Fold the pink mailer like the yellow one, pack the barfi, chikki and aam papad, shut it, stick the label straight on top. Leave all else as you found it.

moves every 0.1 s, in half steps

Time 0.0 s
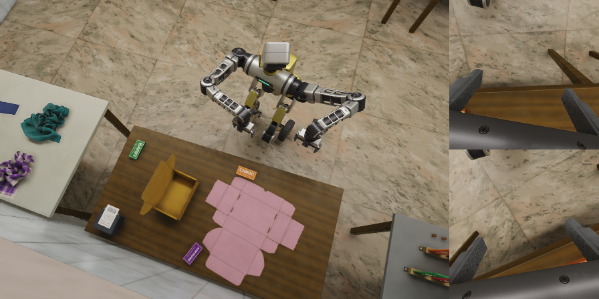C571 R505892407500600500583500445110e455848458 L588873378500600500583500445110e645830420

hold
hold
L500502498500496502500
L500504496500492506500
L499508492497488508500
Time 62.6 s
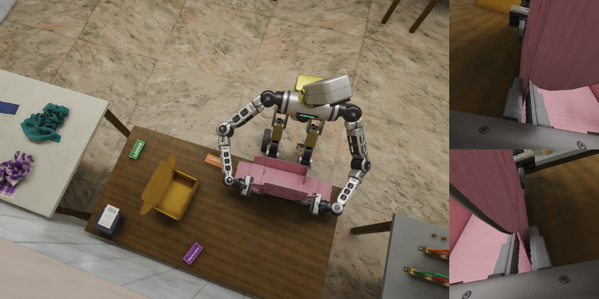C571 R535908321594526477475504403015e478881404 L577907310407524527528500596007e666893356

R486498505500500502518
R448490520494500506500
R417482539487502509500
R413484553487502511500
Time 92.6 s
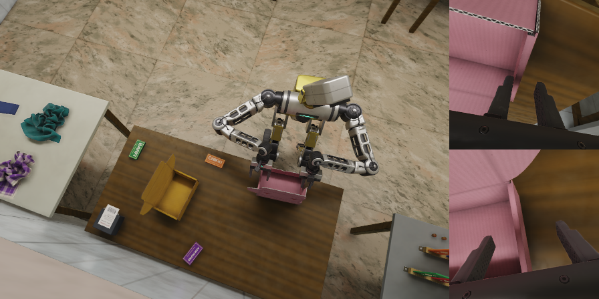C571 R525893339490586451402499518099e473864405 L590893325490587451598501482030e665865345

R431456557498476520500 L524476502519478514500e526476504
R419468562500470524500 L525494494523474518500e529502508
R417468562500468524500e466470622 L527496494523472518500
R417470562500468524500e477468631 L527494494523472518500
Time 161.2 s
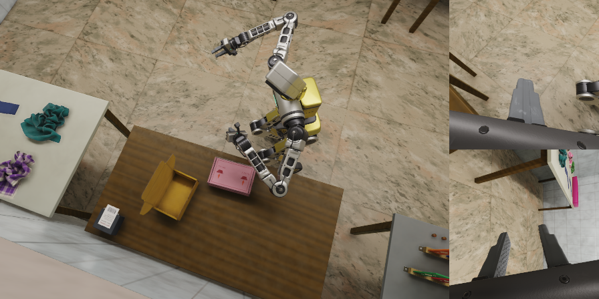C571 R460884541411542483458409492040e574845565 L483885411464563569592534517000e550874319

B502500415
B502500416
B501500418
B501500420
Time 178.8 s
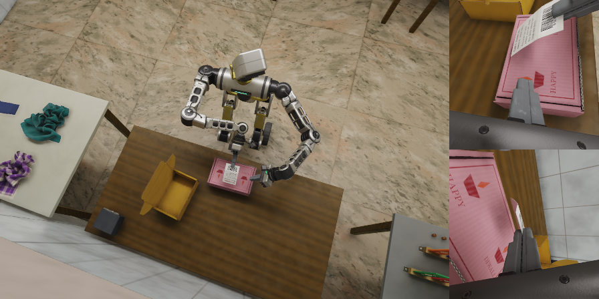C571 R490876348476542413489409459000e432842408 L514882333422563498525534591000e596872389

hold
L498500498
R498498498
L498500498
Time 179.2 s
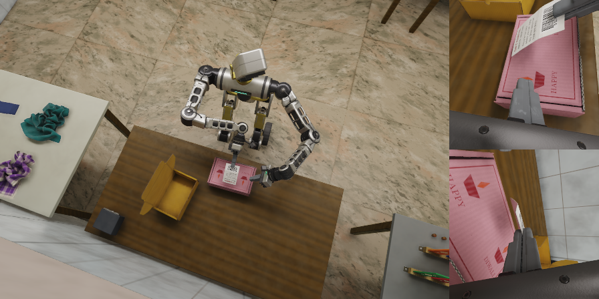C571 R489876348477542413489409459000e432842408 L514882332422563498525534591000e596872389

hold
hold
hold
R500522500
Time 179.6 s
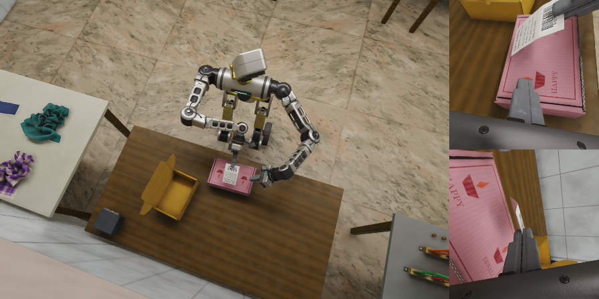C571 R489876348477542412489409459000e432842408 L514882332422563498525534591000e596872389

R500542502 L496502500
R501550508e508508497 L471516492
R505546516e514496497 L443532481500498500500
R505544518e512498497 L430540478
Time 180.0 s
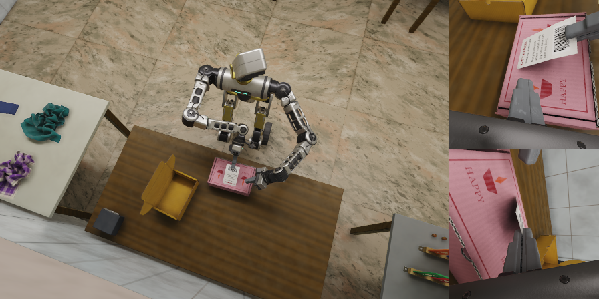C571 R490887350477542412489409459000e433843407 L506886330422563497524534591000e591873387

R505542518e512500497 L433538479
R503542514e514496497 L459522487
R503538510e512500497 L480508496
R502524504 L473506506
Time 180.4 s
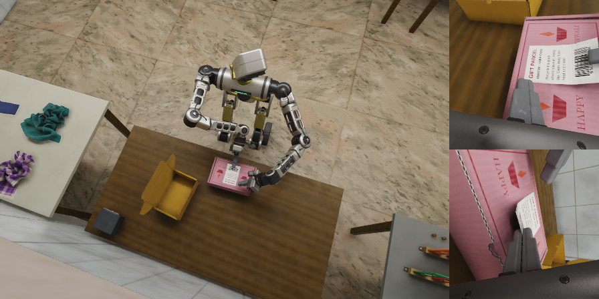C571 R490895353477542412489409459000e437844407 L498890328422563497524534591000e584875384

L451514514
R500500500 L438516517
L441516515
L463520509e484504497
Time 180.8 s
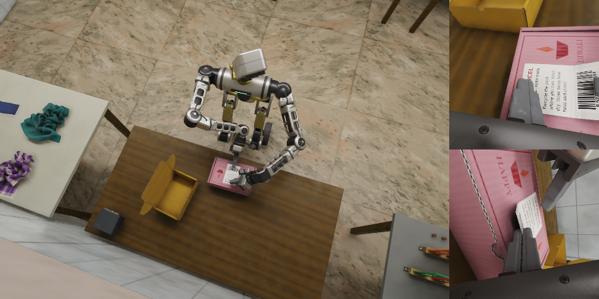C571 R490895353477542413489409459000e437844406 L485894331422563497524534591000e578877383

L488522503
L502522500
R500500500500500500514 L502522500
R500496500
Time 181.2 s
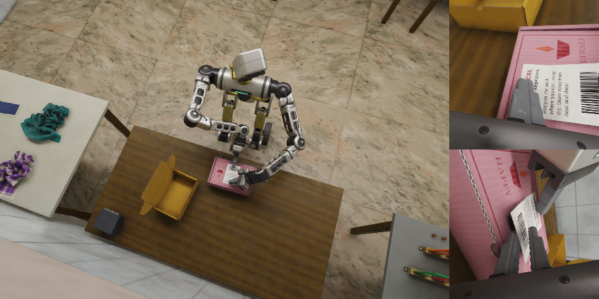C571 R490895353477542412489409459014e437844407 L485896331421562496523535591000e577878383

R500494500 L502520500
R500494498
R502496502 L502520500
R505488518e502482502
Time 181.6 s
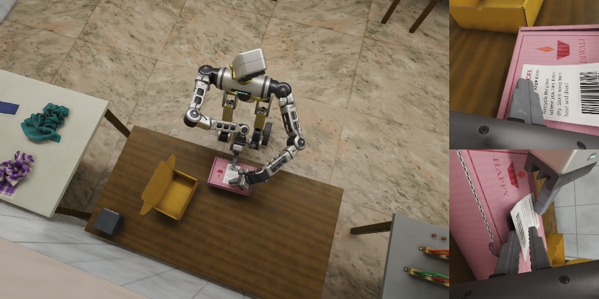C571 R491894353477542412489409459014e437843407 L485896331421561496523535591000e577878383

R511476539e512458505
R514470547e522450506
R514476549500500500500e525450508
R511504543e530468504
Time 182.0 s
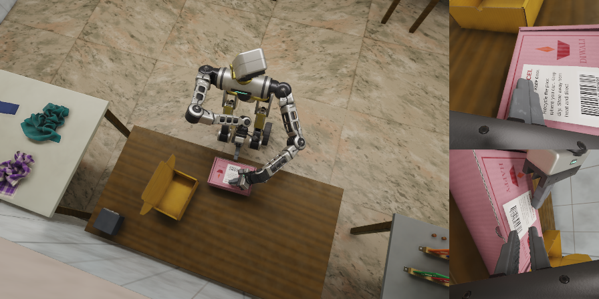C571 R494888364477542412489409459014e441834408 L485896331421561496523535591000e577878383

R507536533500500500486e538488499
R501564508e535514493
R497576490
R495556482
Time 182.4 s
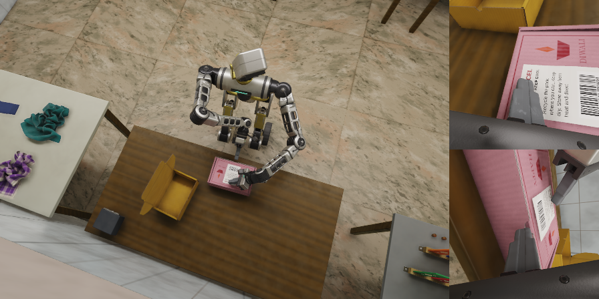C571 R494900366477542412489409459000e447836407 L485896331421561496523535591000e577878383

R495524482
hold
hold
hold
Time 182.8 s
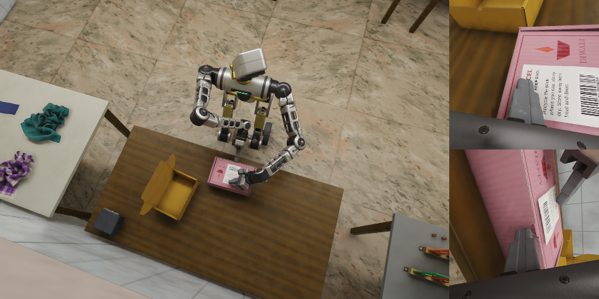C571 R493903364477542412489409459000e447838406 L485896331421561496523535591000e577878383

L503518508
L507516517
L512514531
L514514545
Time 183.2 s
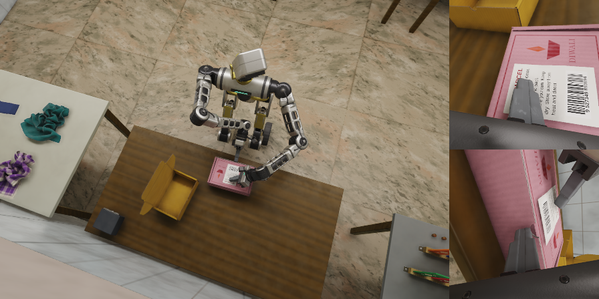C571 R493903364477542412489409459000e447838406 L486896335421562496523535591000e580879384

L516514551
L514514553
L513516561
L513516563
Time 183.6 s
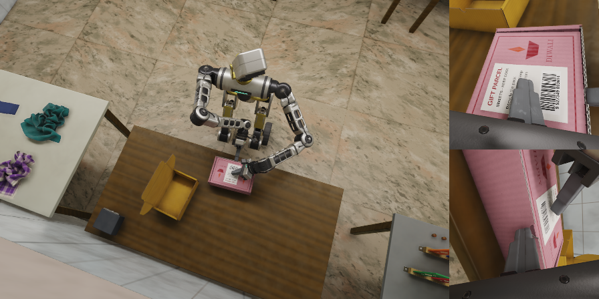C571 R494903365477543412489409459000e447838406 L489896346421561494522536591000e589880388

L515516561
L514514555
L509514539
hold
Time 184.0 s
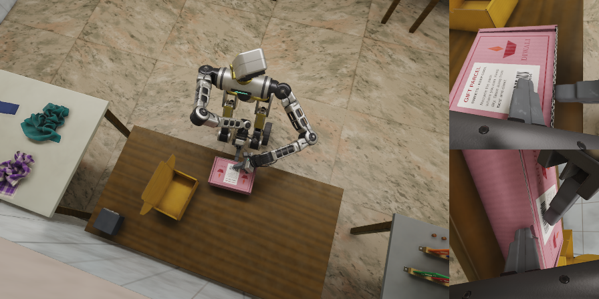C571 R494902364477542412489409459000e447838406 L491896354421561495522536591000e595881392

L501512510
hold
R498498494 L502508506
R500478502 L500490504
R497452514500500500540 L504470496502502496540
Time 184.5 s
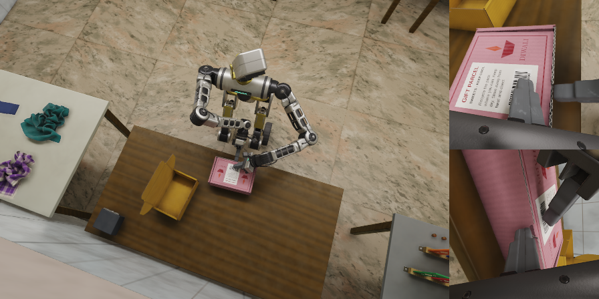C571 R494901364477542412489409459000e447837407 L491896354422562496523535591000e594881391

R474438530500500500540 L532456480500500498540
R445436540500500500540 L563458467500500500540
R429436540500500500520 L579462462500500500521e537472513
R431442539 L581464460e535470513
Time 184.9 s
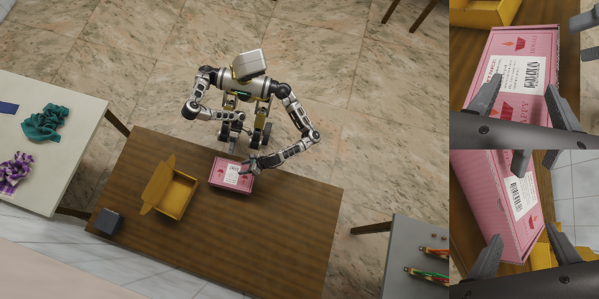C571 R484887372477543412489410459060e435827412 L502887349422563496524534591061e599876392

R456464527 L579464460
L579464460
R500500500 L581466460
R500500498 L575468464
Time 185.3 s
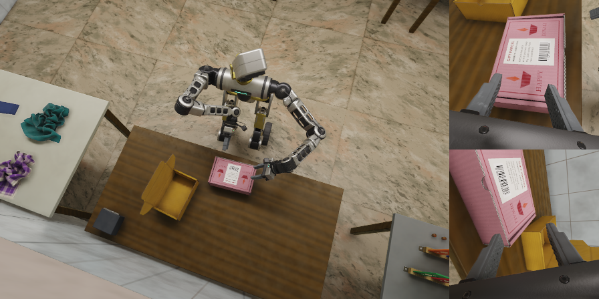C571 R478883375477543412489410459060e429823415 L519880340422563496524534591061e604871394

L546478478
R500500500
hold
L498502500500500500500
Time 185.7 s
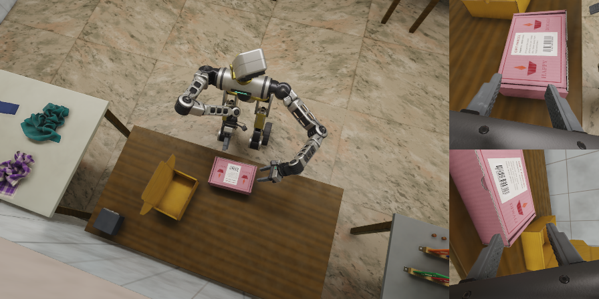C571 R478883375477543412489410459060e429823415 L525877337422563496524534591061e605869395

hold
hold
L500500500
hold
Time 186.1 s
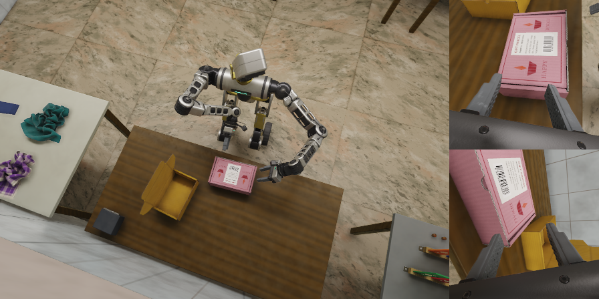C571 R478883375477543412489409459060e429823415 L525877337422563496524534591061e605869395

hold
hold
hold
hold
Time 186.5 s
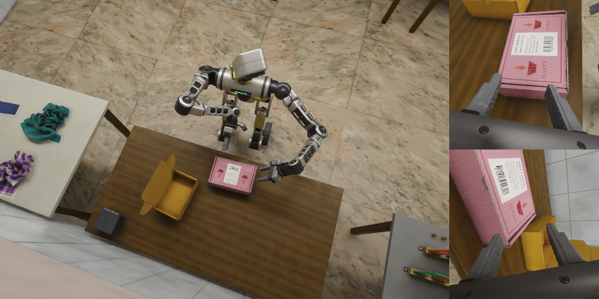C571 R478883375477543412489409459060e429823415 L525877337422563496524534591061e605869395

done
